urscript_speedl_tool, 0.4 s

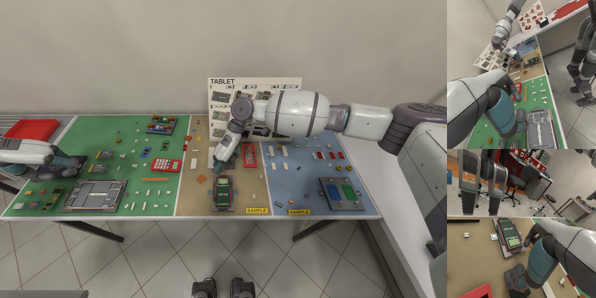R 12 610 373, 2 100 -1, -71 1 -70, 30, tips 24 23 134, 24 93 136, 9 54 92. L -476 441 235, 0 100 0, -94 0 -34, 8, tips 24 -38 133, 26 -79 135, 9 -54 93. Base. Head 0 53. Camera 666, 0 80 60, 100 0 0

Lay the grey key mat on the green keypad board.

speedl(in_tool([-0.062, -0.086, 0.000, -0.01, -0.02, 1.34]), a=5) # right
rq_move(191) # right
set_thumb([0.000, 0.000, 0.000]) # right
set_index([0.000, 0.000, 0.000]) # right
set_middle([0.000, 0.000, 0.002]) # right
speedl(in_tool([0.000, 0.000, 0.000, 0.00, 0.00, 0.00]), a=5) # left
rq_move(237) # left
set_thumb([0.000, 0.000, 0.000]) # left
set_index([0.000, 0.000, 0.000]) # left
set_middle([0.000, 0.000, 0.000]) # left
set_base([0.000, 0.000, 0.000])
set_head([0.00, 0.00])
